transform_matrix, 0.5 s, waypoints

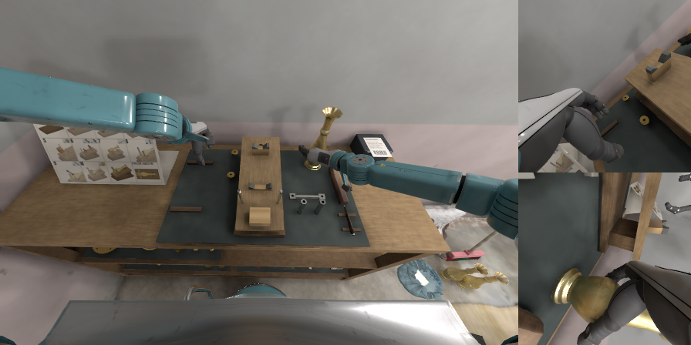R 619 -230 86, 83 -23 -50, 27 96 0, 96, tips 16 -12 123, 23 104 125, 6 106 125. L 499 166 201, 0 0 -100, -100 1 0, 60, tips 15 -9 124, 24 -84 125, 6 -84 125. Base. Head 0 52. Camera 128 0 581, 61 0 -79, 0 -100 0
right matrix: -0.486 0.266 0.832 0.619 0.134 0.964 -0.230 -0.230 -0.863 0.000 -0.505 0.086; gripper: 0.096; thumb: 0.016 -0.012 0.123; index: 0.023 0.104 0.125; middle: 0.006 0.106 0.125
left matrix: -0.006 -1.000 -0.001 0.499 -1.000 0.006 0.001 0.166 -0.001 0.001 -1.000 0.201; gripper: 0.060; thumb: 0.015 -0.009 0.124; index: 0.024 -0.084 0.125; middle: 0.006 -0.084 0.125
base: 0.000 0.000 0.000
head: -0.001 0.909

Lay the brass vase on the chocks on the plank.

right matrix: -0.487 0.258 0.834 0.619 0.130 0.966 -0.223 -0.230 -0.864 0.000 -0.504 0.087; gripper: 0.085; thumb: 0.015 -0.002 0.124; index: 0.024 0.099 0.125; middle: 0.006 0.101 0.125
left matrix: -0.002 -1.000 -0.004 0.499 -1.000 0.002 -0.004 0.166 0.004 0.004 -1.000 0.201; gripper: 0.059; index: 0.024 -0.085 0.125
base: 0.000 0.000 -0.001
